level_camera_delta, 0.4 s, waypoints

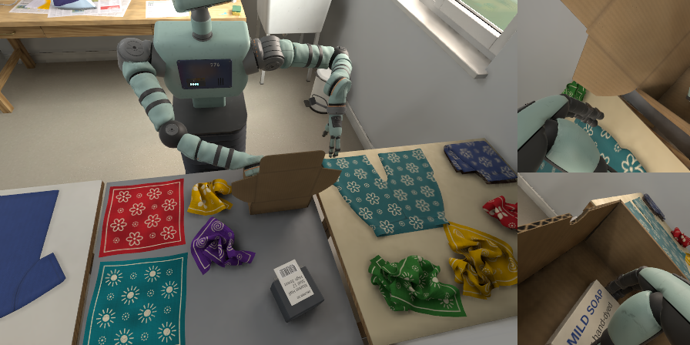R 126 907 597, 0 100 0, 99 0 17, 81, tips 13 -12 103, 17 83 105, 3 83 105. L 300 722 672, 0 100 0, -15 0 99, 81, tips 13 10 103, 18 -89 104, 3 -90 105. Base. Camera 1704, 5 80 59, 100 -6 0

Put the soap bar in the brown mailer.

R500500500t500498499i500503500m500502499 L500500500 B500500500
